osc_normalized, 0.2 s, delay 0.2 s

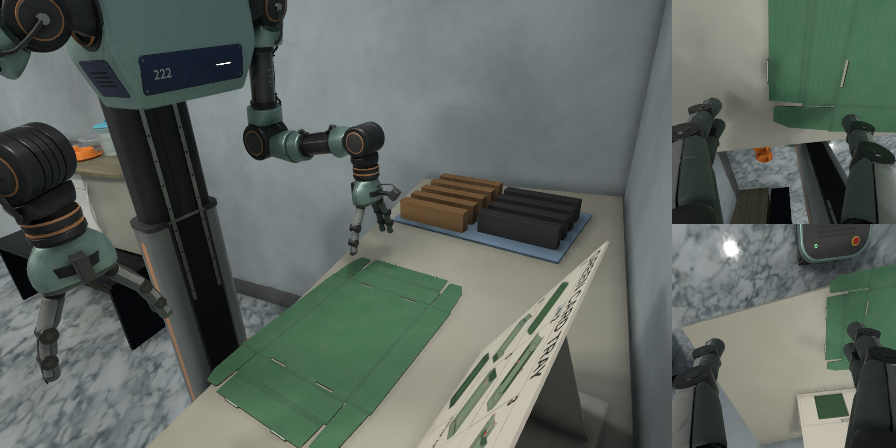R 353 -372 213, 0 5 -100, 6 100 5, 125, tips 0 -71 147, 12 71 148, -12 71 148. L 346 225 77, 3 -4 -100, 0 -100 4, 123, tips 0 70 148, 12 -70 148, -12 -70 148. Base. Camera 876 -508 547, -59 68 -43, 78 62 -9

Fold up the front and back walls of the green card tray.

[0.012, 0.064, -0.074, 0.074, 0.001, -0.096, -0.86, 0.000, -0.005, -0.007, 0.000, 0.000, 0.000, 0.000, 0.000, 0.000, 0.108, -0.073, -0.010, -0.064, -0.044, -0.001, -0.84, 0.000, -0.017, 0.001, 0.000, 0.025, 0.001, 0.000, 0.025, 0.001, 0.000, 0.000, 0.000]
